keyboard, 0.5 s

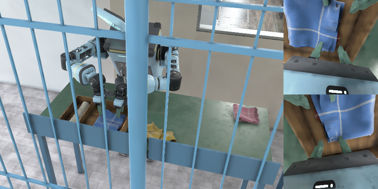R -234 1119 1428, 8 100 -3, -27 -1 -96, 50. L -129 1121 1402, -8 100 2, 27 0 96, 50. Base. Camera 1170, 0 58 82, 100 0 0

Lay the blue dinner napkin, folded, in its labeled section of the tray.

R> r21 L> r21
